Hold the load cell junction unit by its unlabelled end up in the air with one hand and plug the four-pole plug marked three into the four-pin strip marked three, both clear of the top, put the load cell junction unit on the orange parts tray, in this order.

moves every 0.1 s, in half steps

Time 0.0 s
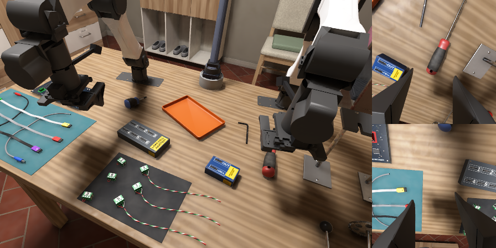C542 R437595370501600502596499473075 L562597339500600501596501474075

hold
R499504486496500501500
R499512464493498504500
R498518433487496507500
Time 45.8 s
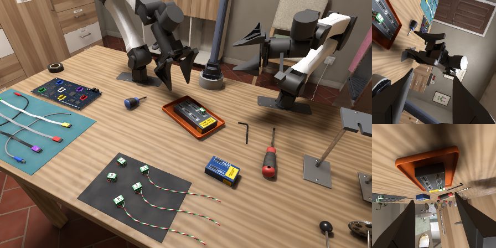C542 R505595407550564441581489558075 L538563400404516521485401505075

hold
hold
hold
hold
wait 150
done
